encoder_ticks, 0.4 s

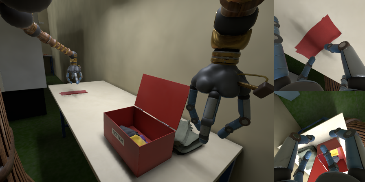R joints 96 107 -109 122 96 -65 -83, 443 -572 299, 0 0 -100, -25 97 0, 33, tips 0 -35 179, 58 0 179, 0 17 179, -57 0 179. L joints 84 89 -121 66 -77 61 -27, 495 845 128, 0 -1 -100, 99 -12 0, 51, tips 0 36 179, 146 0 158, 0 -35 179, -146 0 158. Torso joints 454. Base. Camera 55 -698 496, 63 72 -28, 76 -64 6
3140,3264,812,3433,3135,1303,1104,33,0,-35,179,58,0,179,0,17,179,-57,0,179,3001,3061,669,2803,1173,2745,1736,51,0,36,179,146,0,158,0,-35,179,-146,0,158,454,0,0,2048

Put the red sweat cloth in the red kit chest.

3140,3264,812,3433,3136,1303,1104,33,0,-35,179,58,0,179,0,17,179,-57,0,179,2979,3004,653,2729,1161,2721,1711,52,0,36,179,146,0,158,0,-35,179,-147,0,157,454,0,0,2048
